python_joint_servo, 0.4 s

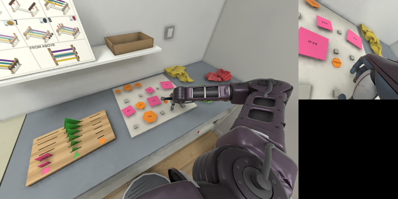R joints 95 81 -119 121 -141 67 -86, 424 -366 60, -2 2 -100, 81 -59 -3, 30, tips 13 9 93, 13 68 92, 5 37 62, -8 34 56, -18 32 50. Torso joints 636. Base. Head -28 47. Camera 120 -41 557, 60 -32 -73, -47 -88 0
arm.servo_j([1.658, 1.408, -2.076, 2.115, -2.453, 1.165, -1.510])
arm.gripper.move(0.030)
arm.move_thumb(0.013, 0.009, 0.093)
arm.move_index(0.013, 0.068, 0.092)
arm.move_middle(0.005, 0.037, 0.062)
arm.move_ring(-0.008, 0.034, 0.056)
arm.move_little(-0.018, 0.032, 0.050)
torso.move(0.636)
base.move(0.000, 0.000, 0.000)
head.move(-0.489, 0.819)

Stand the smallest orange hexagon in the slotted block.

arm.servo_j([1.612, 1.215, -2.035, 1.924, -2.375, 1.287, -1.278])
arm.gripper.move(0.019)
arm.move_thumb(0.013, 0.016, 0.090)
arm.move_index(0.013, 0.060, 0.092)
arm.move_middle(0.006, 0.037, 0.062)
arm.move_ring(-0.008, 0.034, 0.055)
arm.move_little(-0.018, 0.032, 0.049)
head.move(-0.491, 0.819)
